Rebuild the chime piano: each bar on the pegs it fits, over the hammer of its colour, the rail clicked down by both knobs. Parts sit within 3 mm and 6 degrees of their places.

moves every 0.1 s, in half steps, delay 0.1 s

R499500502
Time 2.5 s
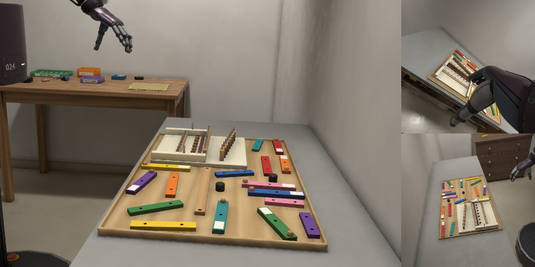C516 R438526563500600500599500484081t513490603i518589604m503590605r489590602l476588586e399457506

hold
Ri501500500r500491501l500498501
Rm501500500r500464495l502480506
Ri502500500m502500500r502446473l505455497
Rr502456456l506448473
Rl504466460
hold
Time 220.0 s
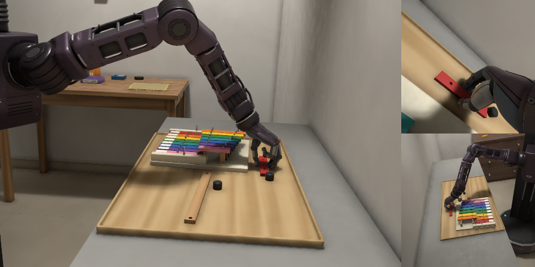C516 R548596521500600500600500490019t513521605i520553605m506553605r491534555l482533550e488504493

R500456500i499494498m500495498l501501498
R499426502r500500498
R497408500r500500498l500500498
R492418507500494500500r500500498l500500498e483466464
R489444517500484500500e490484464
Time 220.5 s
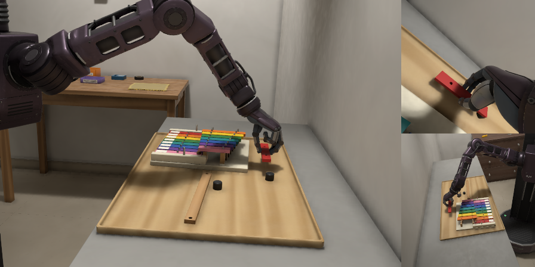C516 R548584521500600500600500490018t513523605i520553605m505553605r492534552l482534547e484497489

R480474535500468500500r500500498l500500498
R470492555500448500500
R461498569500436500500
R458500574500430500500r500501498l500501499
R459498575500428500500
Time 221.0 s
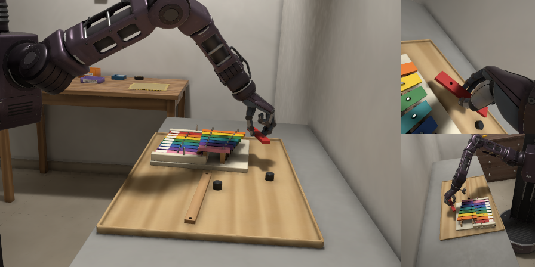C516 R543576531500600500597500523018t513523605i520553605m505553605r492534549l482534544e483495483

R459498575500430500500
R459500575500430500500
R458500574500430500500
R458500574502428501500
R459498572502428501500
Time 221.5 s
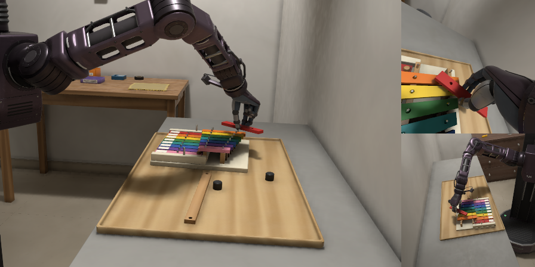C516 R534576548500600499571500571018t513523605i520553605m505553605r492535548l482535543e486502482

R461498569502432501500
R462500564502436501500
R472502549500452500500
R482504529500472500500
R490508513500488500500
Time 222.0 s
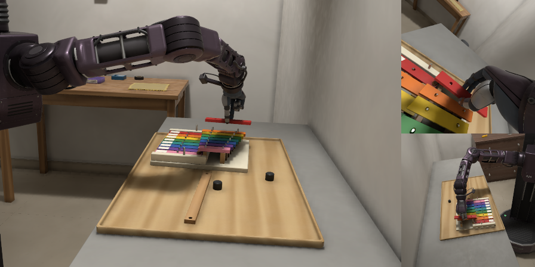C516 R524577567500600500517500598018t513523605i520553605m505553605r492535548l482535543e491515488

R494518501e501504506
R498518499e501502506
Re500500503
hold
hold
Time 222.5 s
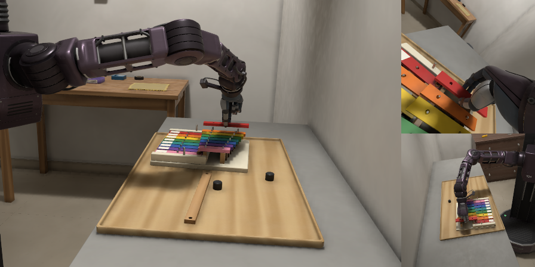C516 R523580568500600500512500599018t513523605i520553605m505553605r492535548l482535543e491516490

hold
Rt500511497r500500502l500501499
hold
hold
Rr500499501
Rt501511497
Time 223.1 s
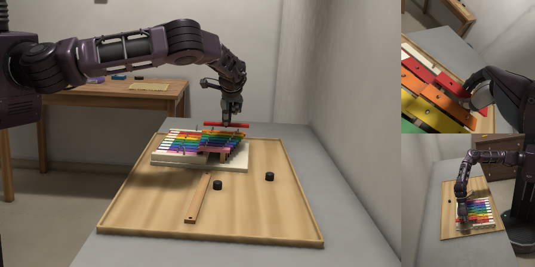C516 R523580568500600500512500599018t512523604i520553605m505553605r492534550l481536543e491516490

Rr500499501
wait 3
R494500501500504500500
R494500501502506501500
R494504501
R497506500
R497508500
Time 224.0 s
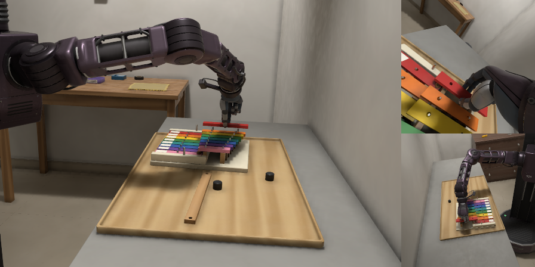C516 R523580568499600500515500599018t512523604i520553605m505553605r492533550l481536543e491515490

R497506500
R497506500
R498504499
R498502499
hold
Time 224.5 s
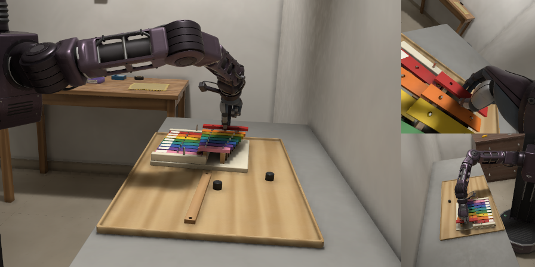C516 R523582568499600500515500599018t512523604i520553605m505553605r492533550l481536543e491516490

hold
Rt501508498i499496499m500496499r500499501
Rt500503500i500499500m500499500r500500501
Rt500499500i500501500m500501500r500501500
Rt500497500i500503500m500503500r500501499
Rt500495500i500505500m500505500
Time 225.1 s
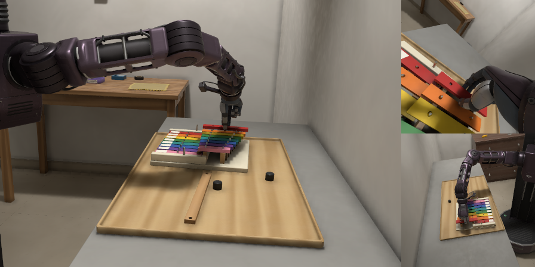C516 R523582568499600500515500599020t512521605i520554606m505555605r492534551l481536543e491516490

Rt500494500i500508500m500507500r500500502l500499503
Rt501497500i500506500r500500502l501498504
Rl501497504
Rr500500502l500499504
hold
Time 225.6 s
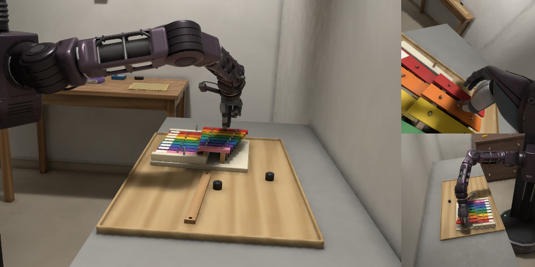C516 R523582568499600500515500599033t513517605i520562606m505562605r492534552l482533547e491516490

R497496500r500500502l500500502
R497480500r500500502l501500502
R497466498500502500500
R493466479500510500500
R489476456498520499500
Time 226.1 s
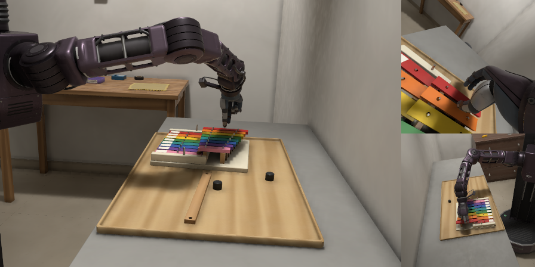C516 R523579568499600500515500599033t513517605i520562606m505562605r492534555l482533550e491515490

R483488421500534497500
R477494393501548498500e468440411
R473498379502556501500e455422421
R472498374499558502500e444412441
R473498372497558500500e446438430
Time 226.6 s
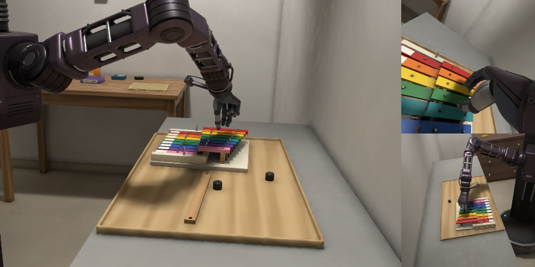C516 R519577548500600501546499589033t513517605i520562606m505562605r492534555l482533550e485502473

R474500371497558500500e450480405
R474500371500560500500e449498399
R476500372500560500500
R475498373497558500500
R476500372496558499500
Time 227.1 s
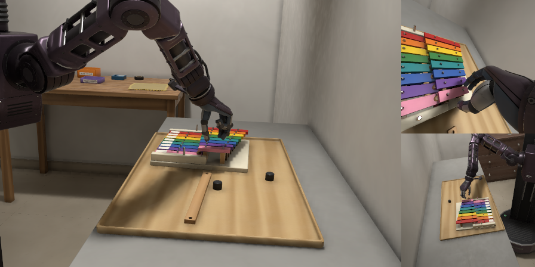C516 R512576513500600502585499552033t513517605i520562606m505562605r492534555l482533550e471495451

R477500370496560499500
R477500370497560500500
R477504370496560502500
R478514376496556502500
R482540402497544500500
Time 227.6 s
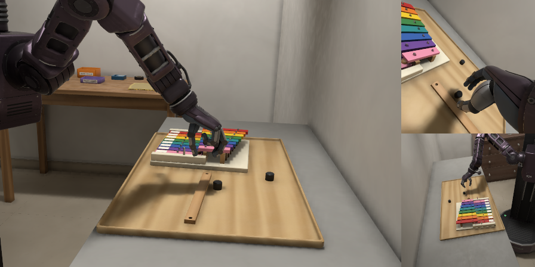C516 R506577481500600501600500504033t513517605i520562606m505562605r492534555l482533550e455491437

R489562430497532500500
R496566463
R500552487
R500528500
hold
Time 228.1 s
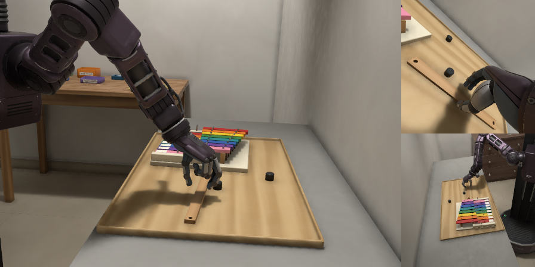C516 R504590469500600501599500486033t513517605i520562606m505562605r492534555l482533550e454499431

R499500502
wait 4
R500500503
hold
hold
hold
R502500504498502499500
R502504504
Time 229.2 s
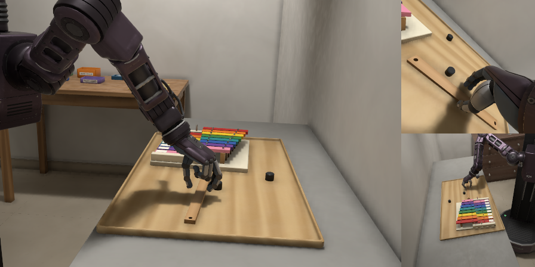C516 R504591469500600500599500486033t513517605i520562606m505562605r492534555l482533550e455500431

R502510504
R500516503
R499520502
R499520502
R500512503
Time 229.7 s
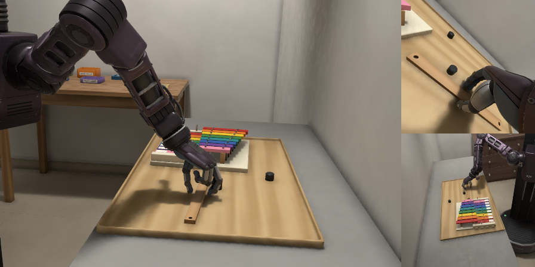C516 R505595470500600500599500485033t513517605i520562606m505562605r492534555l482533550e457503431

hold
hold
Rt500506500i500494500m500495500
hold
R499502502i500494500m500495500
Rt500506500i500494500m500495500
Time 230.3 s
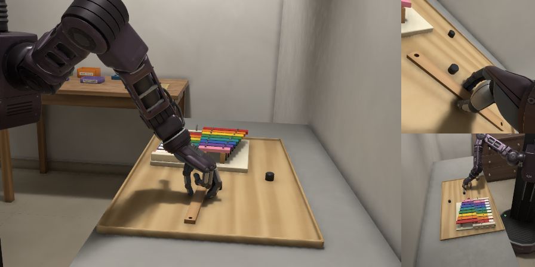C516 R505596470500600500599500485029t513518605i520559606m505560605r492534555l482533550e458504431

Rt500506500i500494500m500495500
Rt500506500i500494500m500494500
Rt500503499i500499499m500494499
Rt500506498i500497499m500499499
Rt500511497i499495498m500498498r500500499l500500499
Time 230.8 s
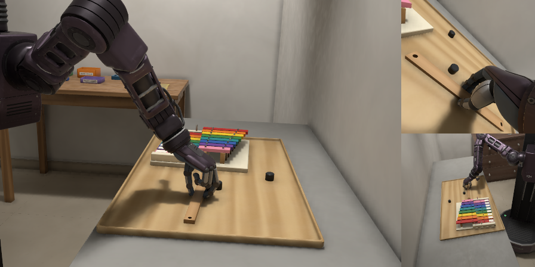C516 R505596470500600500599500485019t513520606i520552606m505552606r492534555l482533550e458504431

Rt501516496i499493498m500496498r500500497l500500498
R500496503
R502472501l500500498
R500444503m499495498r500500498l500500498
R498416506r500500498e460434512
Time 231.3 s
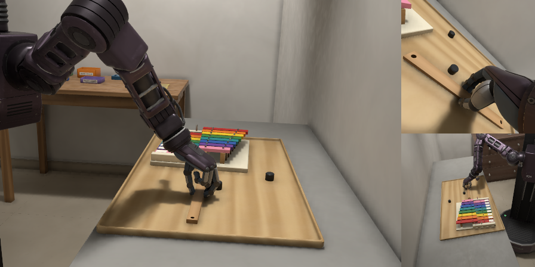C516 R505595470500600500599500485017t512522605i520552605m506553605r492534553l482533548e457503431

R496408518e460426522
R494428546r500500498l501501498e489450527
R491462579e527488527
R490488604e562522528
R489498618502498501500t502514497r499501498l500500498e581544536
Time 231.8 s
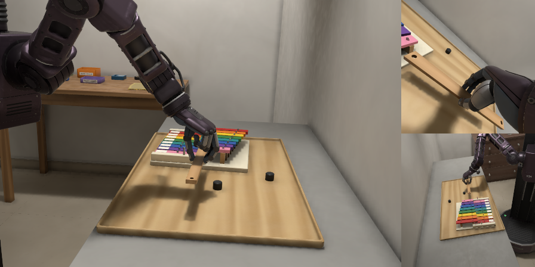C516 R504577475501600500599499485017t512522605i520552605m505552605r492534550l482534546e453490436

R488500625e592548552
R487500627500498500500e594542571
R487500620e583530588
R488498615r500501499l500501499e567508603
R490498617e547474628
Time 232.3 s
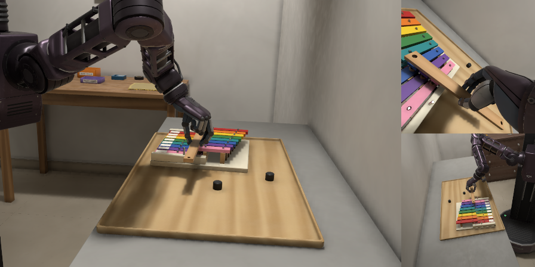C516 R501577507500600499599500486017t512522605i520552605m505553605r491534548l482534543e475500451

R488498623e529458645
R486498629503496500500e515462646
R485498626
R487500604503496500500
R490502574
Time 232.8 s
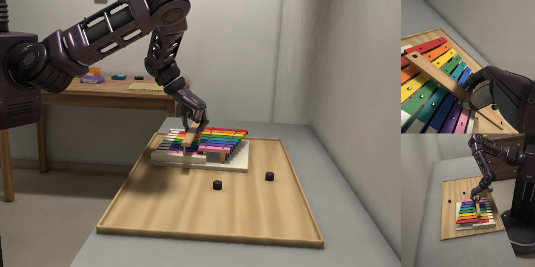C516 R499577537500600499599500486017t512522605i520552605m505553605r492535547l482535543e482493486

R494508541
R498514516
R498512503
hold
hold
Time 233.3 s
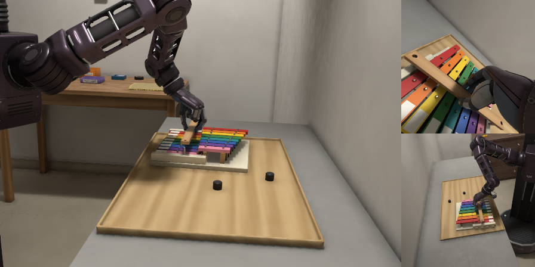C516 R498579547500600499599500487017t512522605i520552605m505553605r492535547l482535543e482493497

hold
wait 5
Rt502512497i499495499r500499502
hold
hold
Ri499494498r500499502
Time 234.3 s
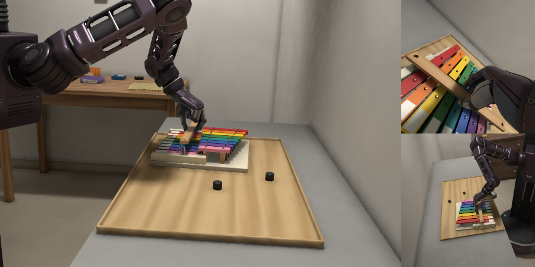C516 R498580547500600500599500488018t513522605i520552606m505553605r492534548l482535543e482493497

Rt501511497
hold
hold
hold
hold
R498498499503500500500
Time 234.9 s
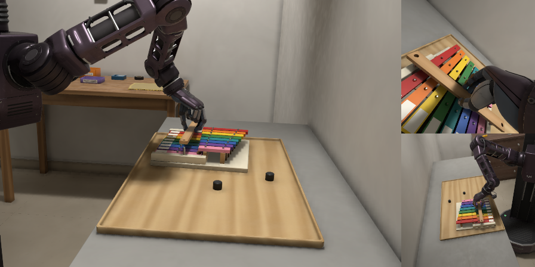C516 R498580547500600500599500488018t513522605i520552606m505552605r492533550l482535543e482493497

R498498499504498498500
R500502497
R498506499
R497508500
R497510500
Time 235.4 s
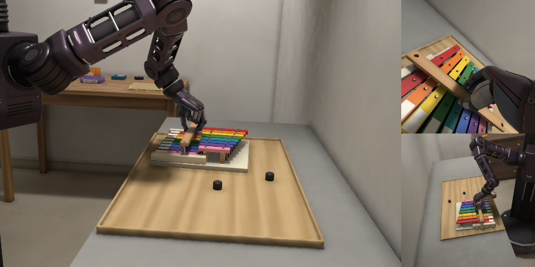C516 R498580546501600502599499488018t513522605i520552606m505552605r492533550l482535543e482494496

R498510499
R498510499
R497508500
R497508500
hold
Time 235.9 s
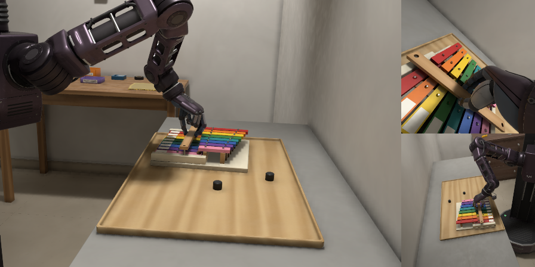C516 R498583546501600502599499488018t513522605i520552606m505552605r492533550l482535543e483495497

hold
hold
Rt501508498i499496499m500496499r500499501
Rt500503500i500499500m500499500r500500501
Rt500499500i500501500m500501500r500501500
Rt500497500i500503500m500503500r500501499
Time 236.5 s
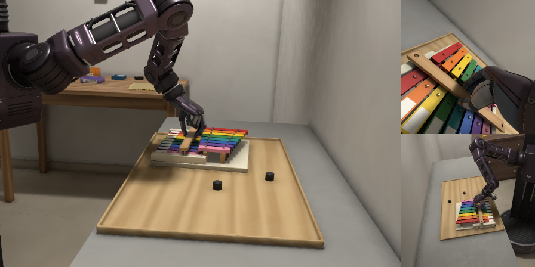C516 R498584546501600502599499488018t513522605i520553606m505553606r492533551l482535543e483496498

Rt500496500i500504500m500504500
hold
Rt500500499i500504500m500503500r500500502l500499503
R499500502t500502500r500500503
Ri500501500r500500503l500498505
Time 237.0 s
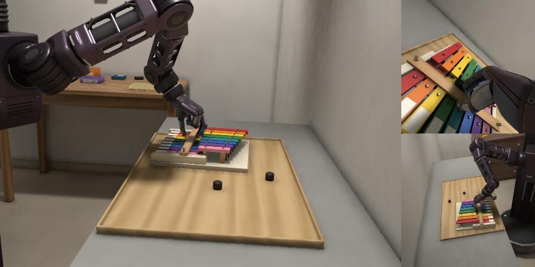C516 R498583546501600502599499488027t513518605i520557606m505557606r492534550l482535543e483496498

Rt500502500r500501503l500500503
R498496499r500500502
R498478499r500500502l501499503
R498460496500502500500
R502460481500504500500l500500501
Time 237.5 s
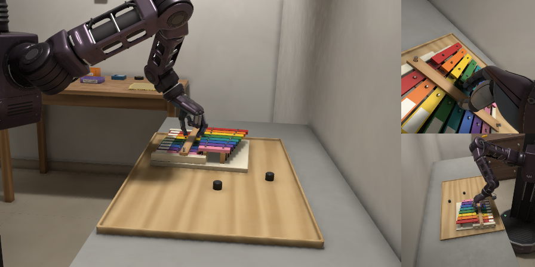C516 R498582546501600502599499488025t513520605i520558606m505558606r492534555l482534548e483495497

R509474459500508500500l500500501
R518488425500516500500e491484440
R526496399498522499500e487482426
R529498383497524500500e479480420
R529500378499526502500e476490410
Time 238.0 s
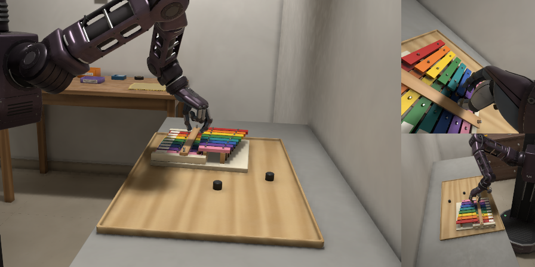C516 R501576536501600502598500481025t513521605i520558606m505558606r492534555l482533550e481491484

R532498378499526502500e473496408
R531498379497526500500e469498413
R531498377497526500500e464492426
R531500379498526499500e462494432
R529504388497524498500e468496447
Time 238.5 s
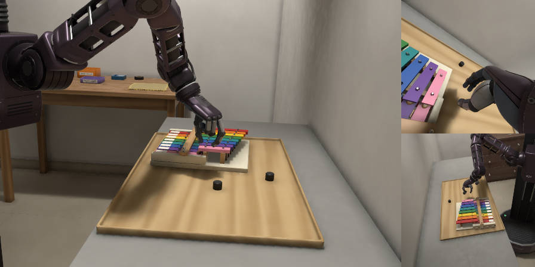C516 R509577502500600501591501458025t513521605i520558606m505558606r492534555l482533550e473489462

R525516403496522499500
R516540434497516500500
R509564469
R503566490
R501552498
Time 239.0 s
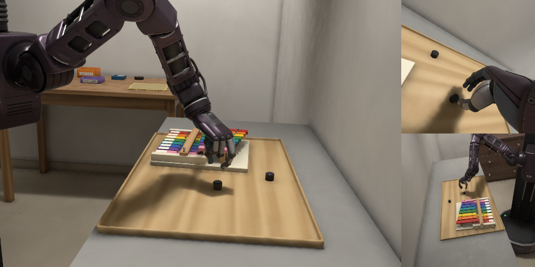C516 R514584482500600501583501445025t513521605i520558606m505558606r492534555l482533550e471492453

R497528500
hold
hold
hold
hold
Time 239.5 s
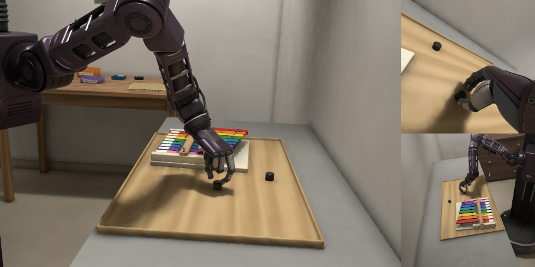C516 R515591482500600500583500445025t513521605i520558606m505558606r492534555l482533550e474498453

hold
R500502503t499497500i500503500m500503500
R500504503
R500508503
R500510500t500499500
R500512500
R499514502
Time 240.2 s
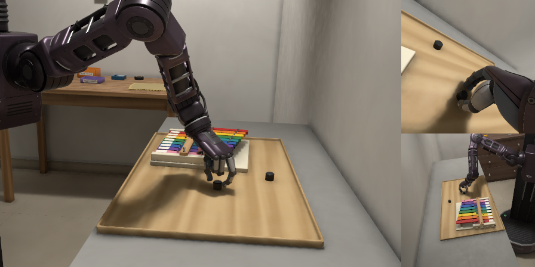C516 R515593482500600500583500445031t512518605i520561606m505561606r492534555l482533550e475500453

hold
hold
hold
Rt500506500i500492500m500494500
hold
Rt500506500i500492500m500494500
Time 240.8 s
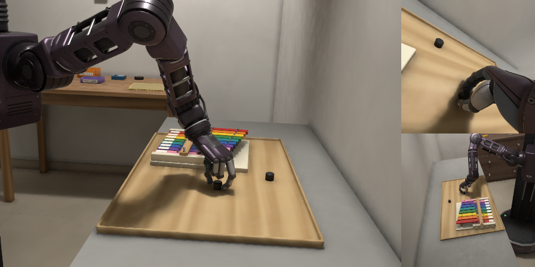C516 R515595482500600500583500445025t513520605i520558606m505558606r492534555l482533550e476501453

Rt500505500i500492499m500494500
Rt500504500i500492499m500494500
Rt500500499i499498499m500496499
Rt501507498i499497499m500498499l500500499
Rt501512497i498495498m500497498r500500498l500500498
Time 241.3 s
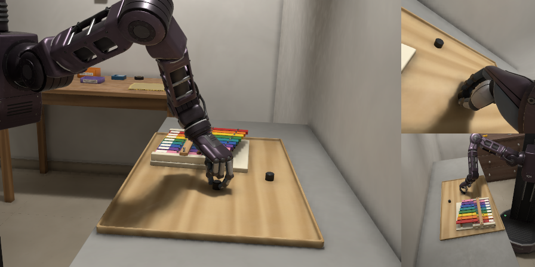C516 R515594482500600500583500445017t512522605i520551606m505552606r492534555l482533550e476501453

R497496500t502514496i499494498
R496472505t501513497i499493498m500496498r500500497l501500498
R492442514m500495498l501500498
R475416539t501511497r500500498e472442513
R457408565r500500498l500500498e475442526
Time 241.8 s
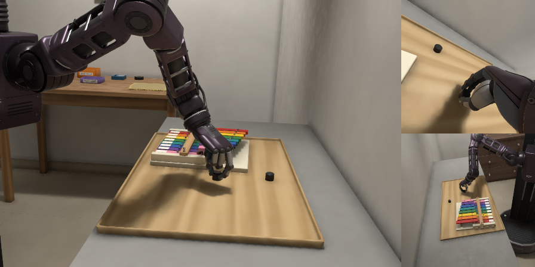C516 R514589483500600500583500445015t513524604i521551606m505553605r492534552l483533548e474497453

R444432588500498500500e492450555
R437464600r500500498l500500498e509458583
R434488603499498502500e520468604
R435498602r500500498l500501498e521482606
R446502582
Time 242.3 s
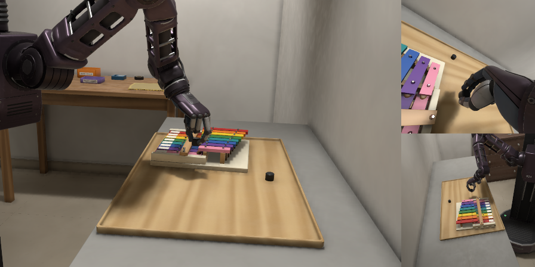C516 R501575503501600500584499445015t513524605i521551606m506553605r492533550l482533545e473485468

R461504556502498501500
R481504528r499501499l500501499
R493508509
R499516502
R499524502
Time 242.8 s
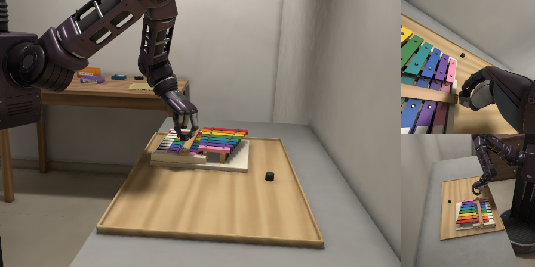C516 R493576516500600499584500446015t513524605i521551606m506553605r491534548l482534543e475484482

R499518502r500501499l500501499
hold
hold
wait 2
R499502502
R500506503
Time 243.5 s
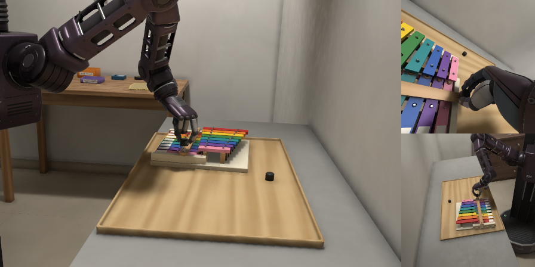C516 R493579516500600500584500446015t513524605i521551606m506553605r492535547l482535542e477486484

R500506503
R499506502
R499508502
R497508500
R497508500
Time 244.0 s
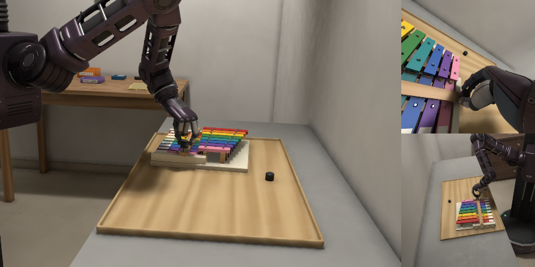C516 R494581516500600500584500446015t513524605i521551606m506553605r492535547l482535542e478487485

R497508500
R499510502
R500508500
hold
hold
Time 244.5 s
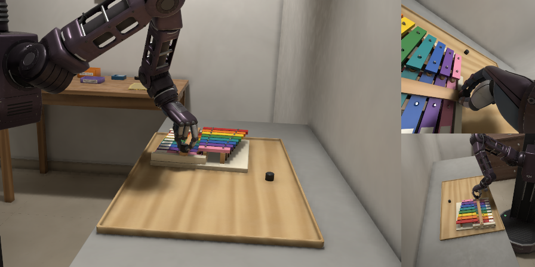C516 R494583516500600500584500446015t512524604i521551606m506553605r492535547l482535542e479489486

hold
Rt501506499i499497499m500498499
Rt500501500i500500501m500499500
Rt500498500i500502500m500502500
Rt500496500i500504500m500504500
Rt500492500i500511499m500509500r500500501l500499501
